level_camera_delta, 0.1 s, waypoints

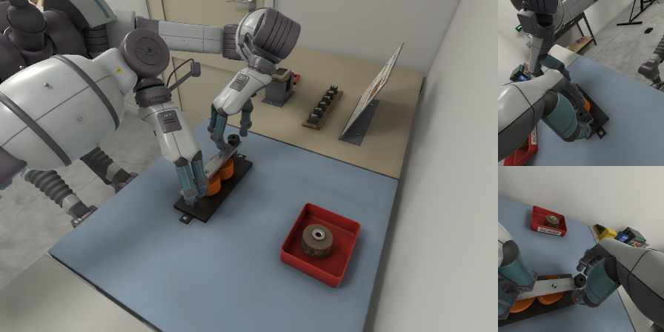R -126 430 423, -1 100 0, 45 0 -89, 46, tips 21 25 153, 33 91 155, 9 92 155. L -38 428 579, 0 100 1, 69 0 72, 47, tips 22 -24 153, 34 -91 155, 9 -92 154. Base. Camera 1373, 0 67 74, 100 0 0

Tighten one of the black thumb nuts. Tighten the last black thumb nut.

R494457497500500500508t501495500i500504500m500504500 L500457507500500500508t499504500i500496499m501496500 B499500500
